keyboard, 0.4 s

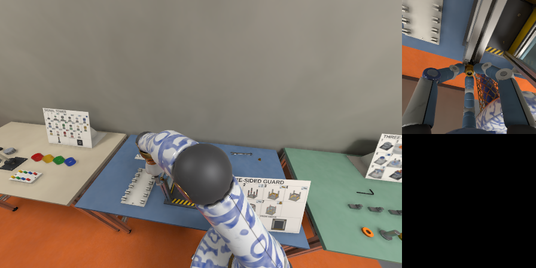R -192 594 334, 0 100 -1, 93 -1 -35, 18, tips 0 -17 146, 15 9 147, -13 9 147. Base. Camera 852, 0 67 74, 100 0 0

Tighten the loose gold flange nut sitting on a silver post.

> r4 w1 q33 z2 thumb 0 -1 0 middle -2 1 0
